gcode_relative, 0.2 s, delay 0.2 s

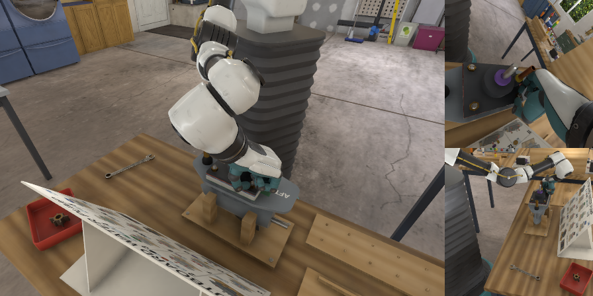R 502 -410 191, 0 0 -100, 16 99 0, 3, tips 17 34 107, 18 60 108, 6 44 74, -10 40 65, -22 39 59. Base. Camera 781 -631 562, -70 38 -61, 47 88 1

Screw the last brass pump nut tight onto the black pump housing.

G91 G1 X-0.5 Y-0.8 Z0.1 A0.1 B-0.3 C-19.1 S0.0
M100 (thumb) 0.7 1.9 -1.2
M100 (index) 0.6 -1.9 -1.1
M100 (middle) 0.1 0.0 -1.4
M100 (ring) 0.0 0.5 -1.2
